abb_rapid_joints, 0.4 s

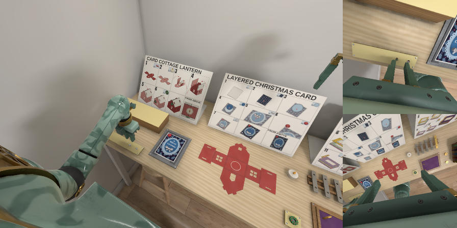R joints 90 -17 42 44 55 164 100, 604 -215 418, 0 0 -100, -17 -99 0, 110. L joints 9 24 9 98 74 -136 45, 376 412 70, 0 0 -100, 0 -100 0, 23. Torso joints 441. Base. Head 29 46. Camera 106 39 659, 61 33 -72, 48 -88 0
T_ROB_R: MoveAbsJ [90.1,-17.0,41.8,43.6,55.3,164.3,99.9], vmax, fine, tool0;
T_ROB_R: g_MoveTo 110.0;
T_ROB_L: MoveAbsJ [8.6,23.9,9.5,97.8,74.1,-135.6,44.9], vmax, fine, tool0;
T_ROB_L: g_MoveTo 23.0;
Set_torso [440.7];
Set_base [0.0,0.0,0.0];
Set_head [28.6,45.8];

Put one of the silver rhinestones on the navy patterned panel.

T_ROB_R: MoveAbsJ [90.0,-17.0,41.7,43.7,55.4,164.3,100.0], vmax, fine, tool0;
T_ROB_L: MoveAbsJ [6.0,24.5,9.9,95.5,69.7,-128.1,38.7], vmax, fine, tool0;
